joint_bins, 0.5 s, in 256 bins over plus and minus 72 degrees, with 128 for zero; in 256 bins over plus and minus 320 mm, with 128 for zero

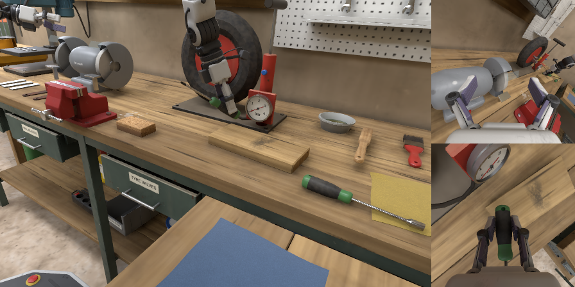R joints 108 13 90 97 19 102, 600 -407 950, 19 -31 -93, -59 -79 15, 32. L joints 121 47 107 93 -56 27, 588 333 1128, 72 -66 -20, -56 -73 39, 96. Torso joints 845. Camera -67 -768 1201, 77 46 -44, 53 -85 4

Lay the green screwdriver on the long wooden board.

122 128 118 131 149 152 0 128 128 128 128 128 128 255 128
